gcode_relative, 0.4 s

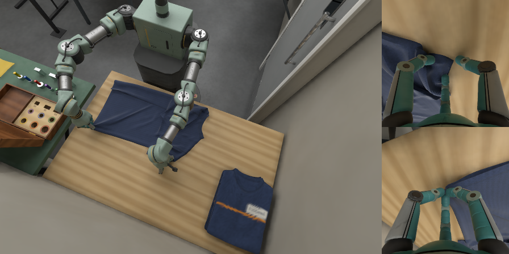R 659 -211 849, 7 0 -100, -70 71 -5, 2, tips 0 -10 144, 8 5 143, -7 4 143. L 700 260 818, 5 0 -100, 97 25 5, 47, tips 0 31 147, 27 -17 147, -27 -16 147. Base. Camera 777 414 1822, -32 -8 -94, -36 93 4

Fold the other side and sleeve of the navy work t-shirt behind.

T1 G91 G1 X0.0 Y0.4 Z0.1 A0.0 B0.0 C0.0 S0.0
T2 G91 G1 X-5.2 Y-0.3 Z-1.0 A0.3 B1.7 C0.1 S38.3
T2 M100 (thumb) 0.0 -1.4 -0.1
T2 M100 (index) -3.9 3.4 -1.0
T2 M100 (middle) 1.5 1.5 -0.2
